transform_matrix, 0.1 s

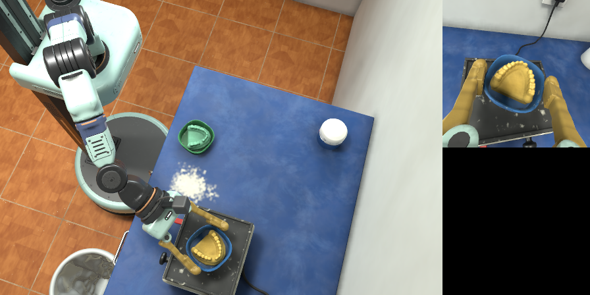R 475 -329 151, 85 -23 -48, -26 -97 0, 81. Camera 526 -428 978, -10 34 -94, 95 31 1
matrix: 0.466 -0.257 0.847 0.475 -0.124 -0.966 -0.225 -0.329 0.876 0.000 -0.482 0.151; gripper: 0.081

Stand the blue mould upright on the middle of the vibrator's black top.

matrix: 0.467 -0.255 0.847 0.475 -0.124 -0.967 -0.223 -0.328 0.876 -0.002 -0.483 0.138; gripper: 0.076
